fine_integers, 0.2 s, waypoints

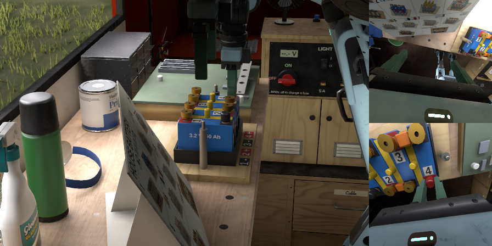R 367 -77 144, 1 1 -100, 0 -100 -1, 21. L 375 339 345, 0 0 -100, 0 -100 0, 110. Base. Camera 228 1389 669, 16 -91 -39, -99 -17 -2
36659,-7745,14361,-31353,-63,-86,2104,37528,33876,34456,31411,10,-53,11000,0,0,0

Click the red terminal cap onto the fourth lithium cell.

36662,-7745,14661,-31352,-53,-51,0,37532,33885,34519,31410,10,-34,11000,-4,-3,0
